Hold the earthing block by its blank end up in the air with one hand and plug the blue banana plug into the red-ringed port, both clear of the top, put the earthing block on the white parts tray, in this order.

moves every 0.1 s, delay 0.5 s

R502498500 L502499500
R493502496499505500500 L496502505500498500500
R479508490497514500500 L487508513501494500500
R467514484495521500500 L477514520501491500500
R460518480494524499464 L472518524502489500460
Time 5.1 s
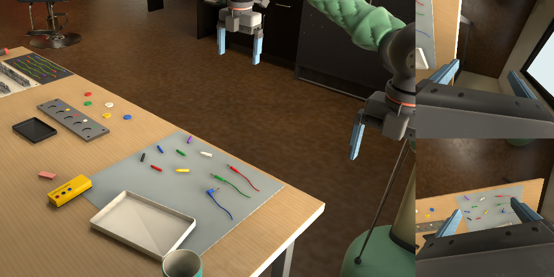C532 R518606518500600500575500434110e568559634 L573609390500600500575500434110e689571342

R458519478494526499500 L470519527502488500460
R457518477494529499500e476501473 L471520528502487500460e463508518
R458516478493531499500e478497472 L471518527502487501460
R459516479493532498500e480496472 L472517526502487501463
R457517478493534498500e479494468 L470519528502487501500
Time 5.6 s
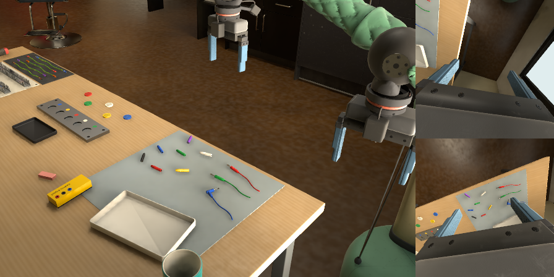C532 R507611513500600495559496419110e563560631 L566614396501600501581500442110e683572345

R456517478493535497500e480492465 L470520527501488500500
R455517477492537496500 L469520528501488500500
R457517478492538496500 L470518527502487501500
R457516477492540495500 L471518527502487501500
R457516477491540495500 L471519527502487501500
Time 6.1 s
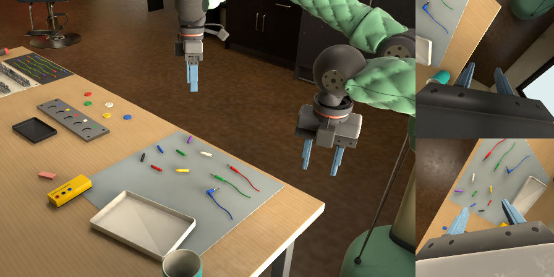C532 R483622501499599484506484401074e553559618 L549625411500600505593502464046e666576354

R456517477491540494500e480495452 L470521527502488501500
R456518479491539494500e479498450 L471520526502488500500
R456519478491539494500e479503449 L470521527502487500500
R456519478490537494500e478508448 L470522527501487501500
R458520478490535494500 L472522525501488501500
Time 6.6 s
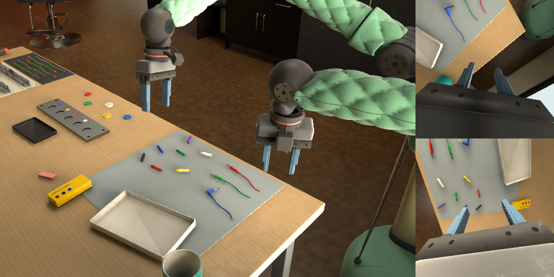C532 R458632489493596474439476425074e544554601 L532636426499600508599502487046e649581366

R458520479490534494500 L473523525502487501500
R460522480490532495500 L474526523502487501500
R461525481490530496500 L475528522501488501500
R465530482490528496500 L479531519501489500500
R471534485491526496500 L484533516502490500500
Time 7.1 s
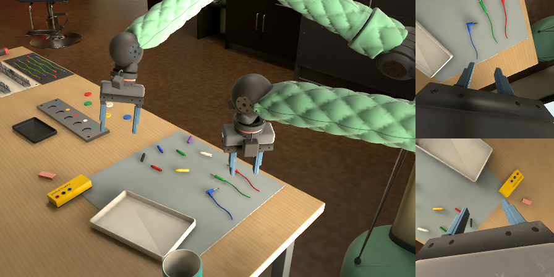C532 R432644478484593467403479488074e535552579 L515649441497599511599501511046e634589381

R477532488492522497500 L488529512501491501500
R483525490493519498500 L491523509501493501500
R491514495495513499500 L495513505501496501500
R498504498 L500504503500498501500
L502498501
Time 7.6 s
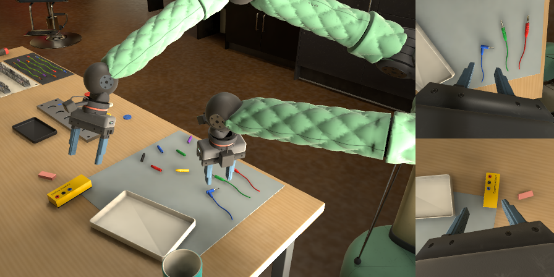C532 R411660469474589463411492545074e526560557 L501666453495599514594500533046e623599397

R502496500500500500500
hold
hold
hold
R503496500
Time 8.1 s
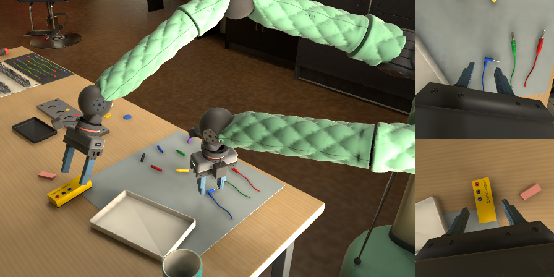C532 R403670465468587462424500565074e522568547 L497675457493599514591500542046e620606403

R504494500 L503497501
R503494500 L503496501
hold
R502497500
hold
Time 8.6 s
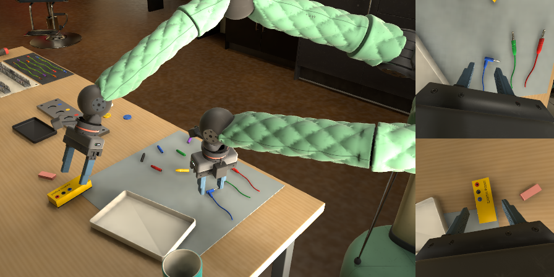C532 R403670465468587462424500565074e522569547 L497675457493599514591500542046e620606403

hold
R502507501 L502505500500500500473
R502517501500500501486 L502511500
R502520501 L501513501
R502516500500501500500e493522484 L501510501
R502510500 L502506500
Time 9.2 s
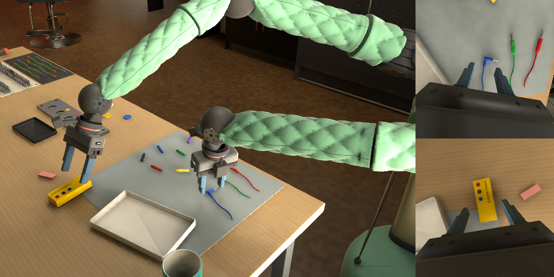C532 R404670465468587462424500565074e522568547 L497674457493599514591500542046e620605402

R503504500 L503503499
R503501501 L502501500
R502500501
L501499500
hold
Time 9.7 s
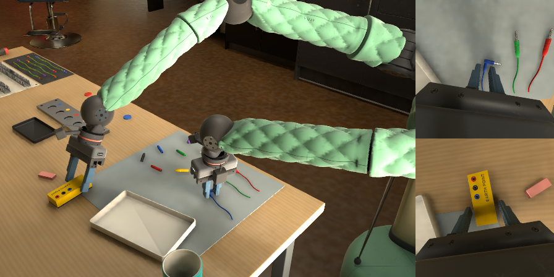C532 R404679465467587463425500566060e521572546 L497680457493599514591500542019e619608403

R502497499
R502497499500500501460 L502498500500500500481
R502497500500500501460
R502497501500500500460
R502497500500500500490
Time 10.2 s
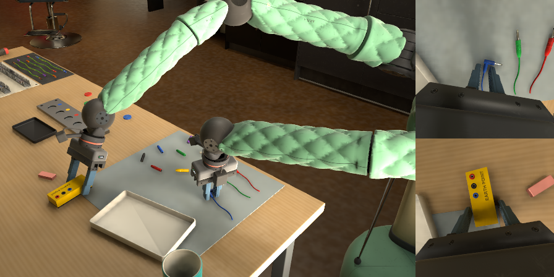C532 R404681466467587463425500566060e521573545 L497681457493599514591500542019e619609403

R502497500500500500490
R502497500500500500490
R502495500 L501496500
R502491500 L501492500
R504481500500498500500 L501482499499500502500
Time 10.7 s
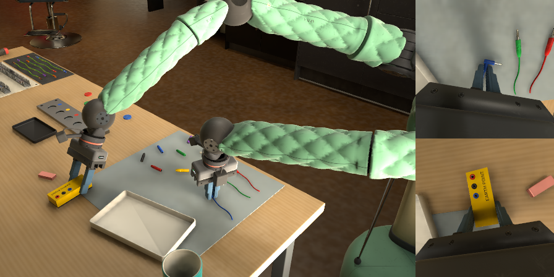C532 R404681466467587462425500566043e521573545 L497681457493599514591500542007e619609403

R507470499501496498500 L500469498497500505500
R513461498501492496500 L498458495495499509500
R520458496500489495500 L495452491493499512500
R528461494500486494500 L492453486492499514500
R537470492500484493500 L490459485491498516500e505472498
R541480490500484492500e497512508 L489466482490498516500
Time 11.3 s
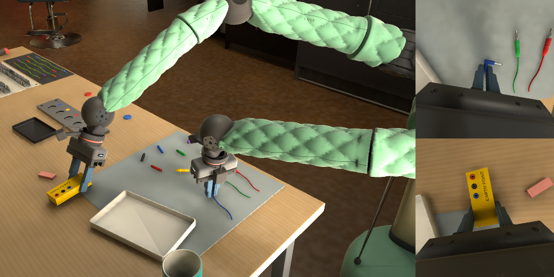C532 R404678466468587462424500565043e521571546 L497678457493599514591501542007e620607402

R543484491500484491500e496515508 L488468480490498517500
R545487492500483491500 L488470480490498517500
R546487491500483492500 L489471479490499517500
R547488491500484492500 L490471481490499517500
R548489490500483492500 L489471480490498517500
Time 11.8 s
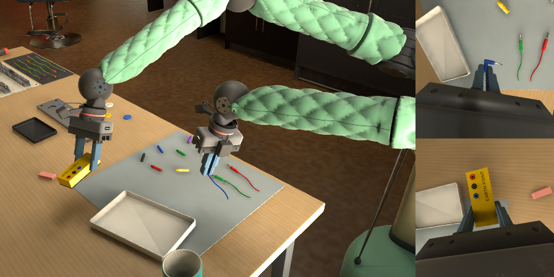C532 R416659462485589458412508547043e524565554 L493656451470595501587527542007e625589396

R546490491500483492500 L489473481490498516500
R546490492500484492500 L489475481490498516500
R546490493501484492500 L488479482490498517500
R545489493501484492500 L488485483491498517500
R540490493500486492500 L489495487492499515500
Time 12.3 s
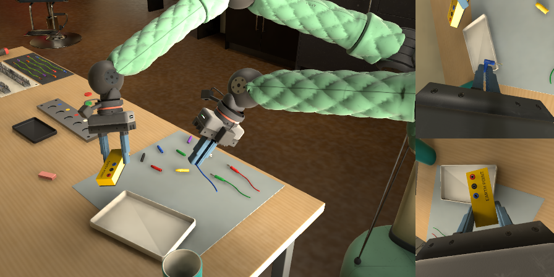C532 R439653457512590457404521519043e525565562 L486640441442579483571560536007e630574393

R532493494500489494500 L490508491493499511500
R521495496500492496500 L492512496495499508500
R510497499
hold
hold
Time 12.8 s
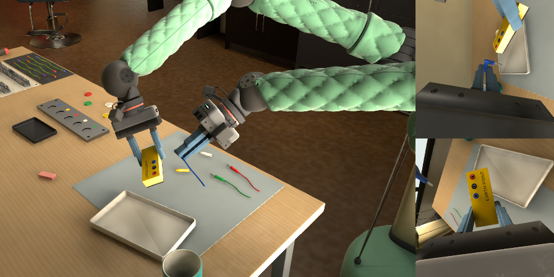C532 R463648452536587465407535490043e525564563 L478629430422554469547584526007e633567393

R502497500500500500500
R501498500
hold
L502501499500500501500
L504503500500499502500
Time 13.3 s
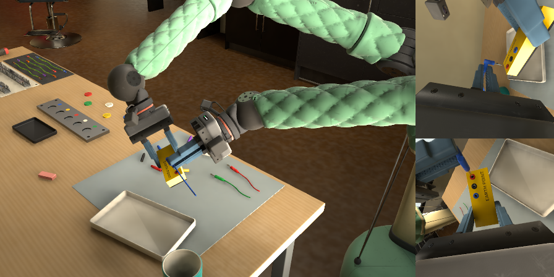C532 R472647450545584470411540479043e525564562 L474632428416541465536591520007e631572394

L505503500
L504502501
L503502501
L503502501
L503502501
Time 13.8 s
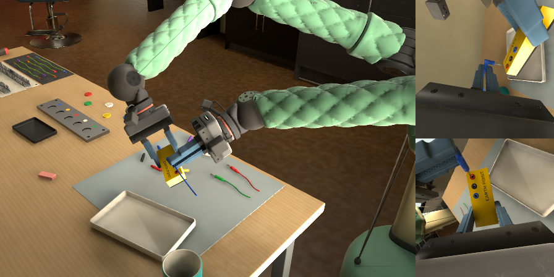C532 R472647450545584470411541479043e525564562 L474633428416541465536591520007e631572394

L503502501
L504505501
L506507502
L505506502
hold
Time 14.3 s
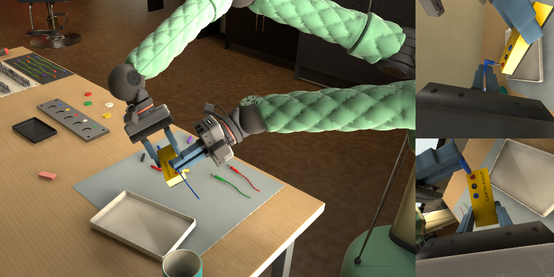C532 R472646450545584470411540479043e525564562 L475635428416540464535591520007e631573393

hold
hold
L501497500
L501495499500500499512
hold
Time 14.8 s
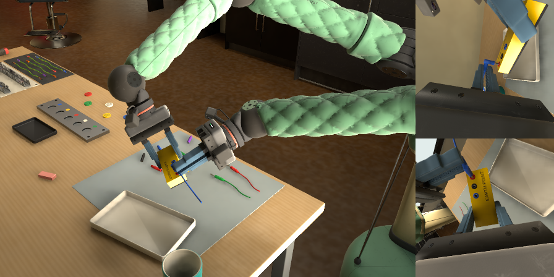C532 R472647450545584471411540479043e525564561 L477638429416540464534592521007e630575392

hold
hold
L503497501
L509494503e498501503
L515490506e501496501
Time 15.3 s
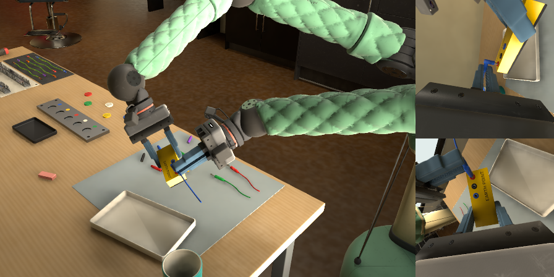C532 R472646450545584470411540479043e525564562 L476637429416540464535591521007e630575392

L515489506
L512493506
L506501508
L503509511501500500540
L501513513502500500540
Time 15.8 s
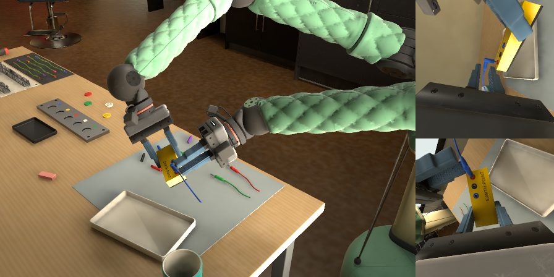C532 R472647450545584470411541479043e525564562 L479636429416540464535591521019e631573392

L502511512502500499540
L502506508501500499540
L502500503500500500521
hold
hold
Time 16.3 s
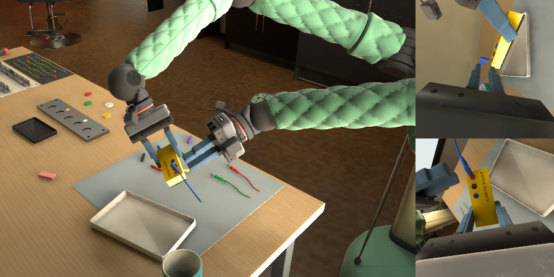C532 R472647450545584470411541479043e525564562 L482637434416541464535591521027e632571391

hold
hold
L494502497
L487505494
L486507493
L489505494
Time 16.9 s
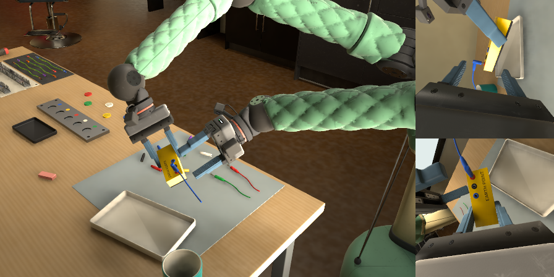C532 R472646450545584470411540479043e525564562 L483640437416542465536591522080e631574392

L493503496500500501500e490513510
L498500498
hold
hold
L501498500500499500460
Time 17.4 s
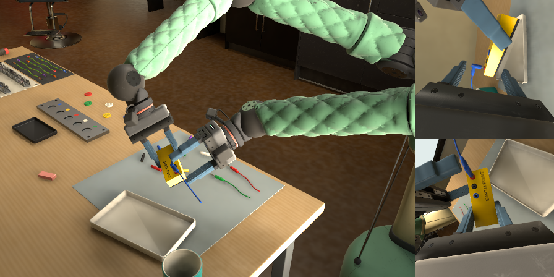C532 R472647450545584470411541479043e525564562 L477643434416542465536591523080e629577394

hold
hold
hold
hold
hold
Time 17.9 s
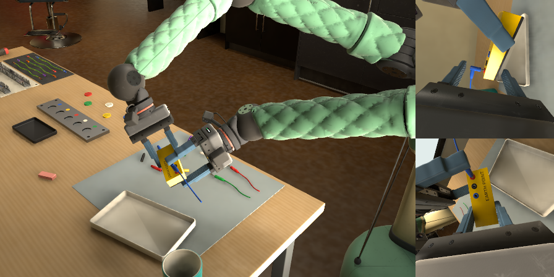C532 R472646450545584470411540479043e525564562 L475643433416541465535591523080e628578395

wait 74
L502498500501500500519
hold
hold
hold
L502498501
L509494504
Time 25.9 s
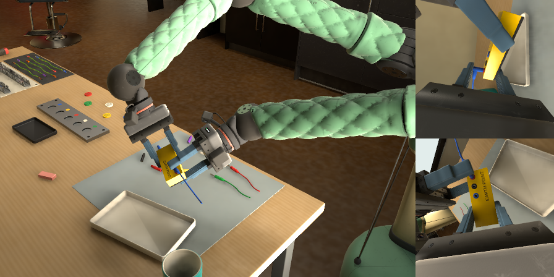C532 R472646450545584470411541479043e525564562 L475644434417542464536591523049e627578396

L518490508
L525486510
L530484512
R497502496498498503500 L527485511
R489509491495496506500 L522488510
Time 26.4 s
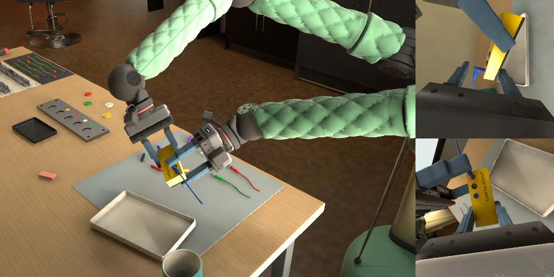C532 R472646450545584470411540479043e525564562 L475643434417542464536590523068e627578396

R483516486492494508500 L512493506500500500500
R479520482491492511500 L505497502
R477521480490492512500 Le495504505
R477520479489492512500
R479524482490492512500
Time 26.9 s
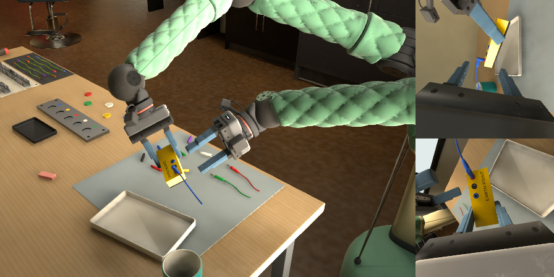C532 R471647449544584469411539477043e525564561 L488637439416542464535591523068e633571391

R481529484491493511500
R487529488493495508500
R494527493495497505500e494522481
R498516497e497514484
R501504500
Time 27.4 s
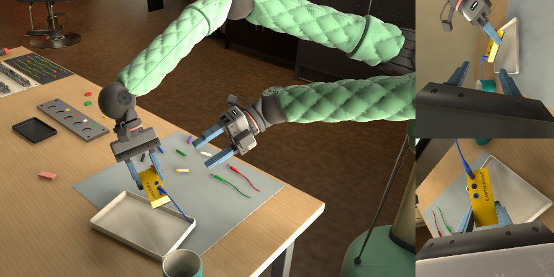C532 R459658440533586461410517460043e521572554 L490636440416542464535591523068e634568390

R502497501500500501500
R502497501
hold
hold
R501503500e498508485
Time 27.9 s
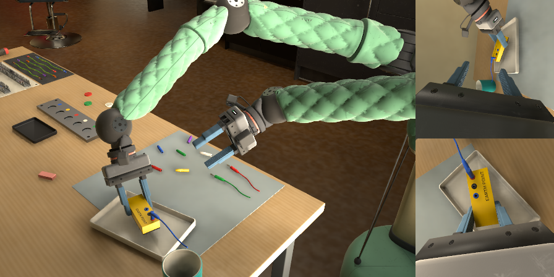C532 R452673434526585454413501451043e519580548 L490636440416542464536591523068e634568390

R501511500e498508481
R502512500e498508480
R502510501e498508482
R502505501e498508484 L502498500
R502502500500500500515e498509485
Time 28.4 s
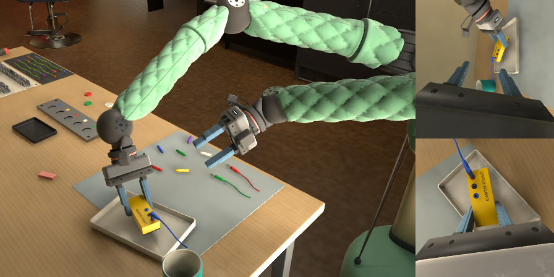C532 R452673434525585454413500451043e519580548 L491636440416542464535591523068e634568390

Re498509486
R501500501500500500500
hold
hold
hold
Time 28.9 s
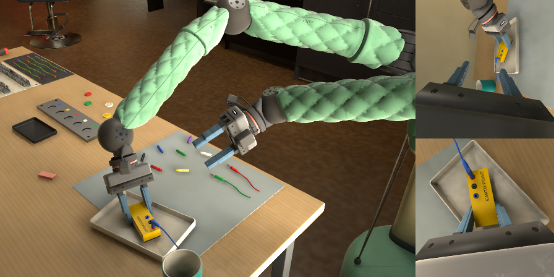C532 R452680434525585454413500451043e519579545 L491636440416542465535591523068e634568390

R501488501
R500475503
R499464505
R499459507
R498458507
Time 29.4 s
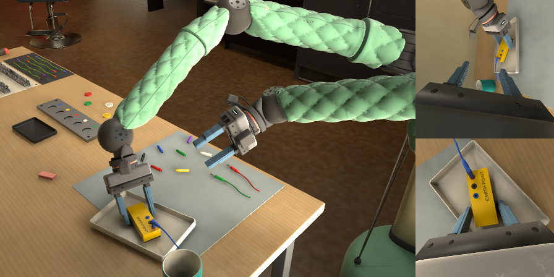C532 R452680434526585454413500451059e519579544 L491636440416542464535591523068e634568390

R497461507
R497468506
R499477505
R500486503
hold
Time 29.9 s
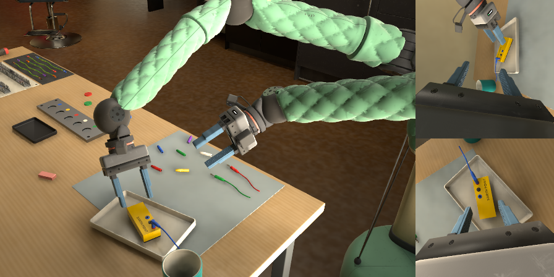C532 R451665436526585454413500451058e521573548 L491636440416542464535591523068e634568390

hold
hold
hold
R502498501
hold
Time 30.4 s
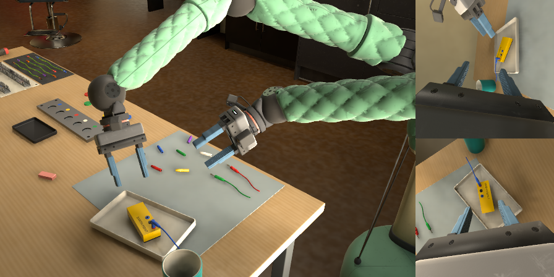C532 R449653439526585454413500451058e522568551 L491636440416542464535591523068e634568390

R502498501
R502498501
hold
hold
hold
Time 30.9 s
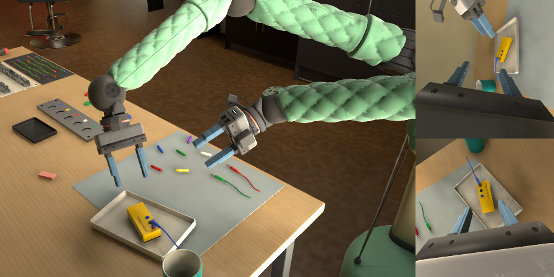C532 R449653439526585454413500451058e522568551 L491636440416542464535591523068e634568390

hold
hold
hold
hold
hold
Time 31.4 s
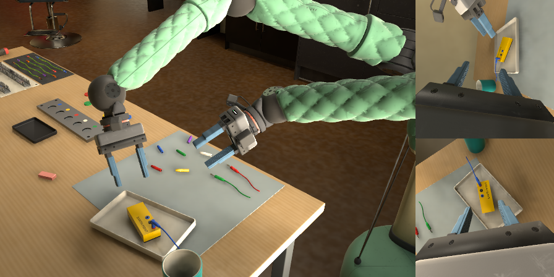C532 R450653439526585454413500451058e522568551 L491636440416542464535591523068e634568390

done
